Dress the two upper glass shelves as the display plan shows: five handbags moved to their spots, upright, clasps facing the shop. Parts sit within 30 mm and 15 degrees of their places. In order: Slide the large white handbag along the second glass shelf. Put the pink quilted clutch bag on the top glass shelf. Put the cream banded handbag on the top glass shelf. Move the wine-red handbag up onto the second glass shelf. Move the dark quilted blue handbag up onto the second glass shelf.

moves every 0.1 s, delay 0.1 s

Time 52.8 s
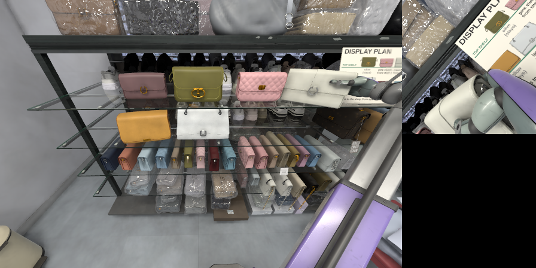C533 R647533403417502556556500583057t514508622i519584623m500575624r487575620l471591604e655548338 E498533

Rt500493500i503520495m503513500r501510500l501508496
Rt501493500i502510497m502512500r501510500
Ri501502500m502508500r500510499
R503499498t501495500i500499500m502507499r500509500l500502499
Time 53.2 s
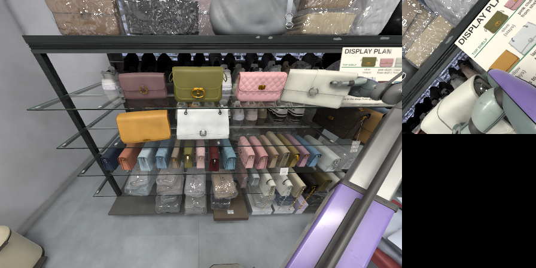C533 R647534403417502556556500583083t514500622i521604619m502590623r488588620l472599600e655548338 E498533

R510498493499502499500i500499501m501504500
R518498487498503498500t501499500i500499500r500503500l499500500
R525497483497505496500t500503500i500498500l500499501
R527498480497507496500i500498501l500498501
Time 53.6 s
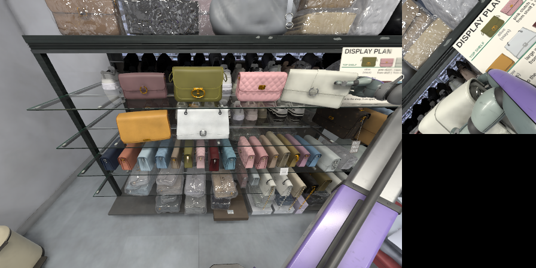C533 R652534400419504559559500581088t515496622i521602619m504595623r488595620l472600599e659546334 E498533

R526499477497510496500i500498501
R517502473498513497500i500498501l500498501
R505505470498516497500i500497501l500498501
R492508466498518498500i500497501l500498501
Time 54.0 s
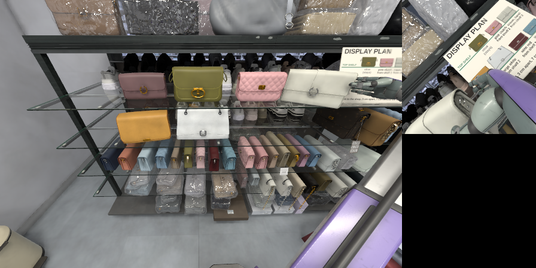C533 R661534391429510570570500572084t515499622i521600620m504596623r488595620l472598600e658545323 E498533

R480510465497519498500i500497501l500498501
R470510471497516498500l500498501
R465509483498511498500i500498501
R464508497498506499500
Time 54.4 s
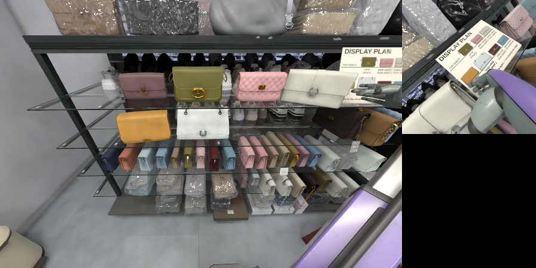C533 R656538380446514583584500555082t515499622i521597621m504596623r488595620l472596601e642548312 E498533

R466506508498502499500
R475504517i500499500
R488503526499500499500
R502503531m500498500
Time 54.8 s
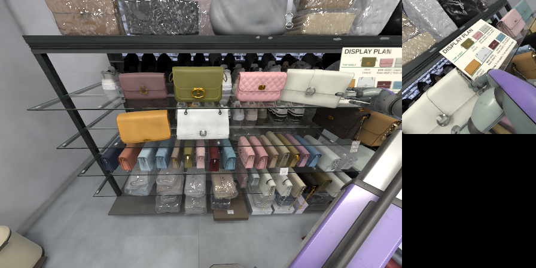C533 R644540382451517585587500550082t515499622i521595622m504597623r488595620l472595602e628550313 E498533

R512501533
R515500533m500498500
R514499534m500498500
R510500531
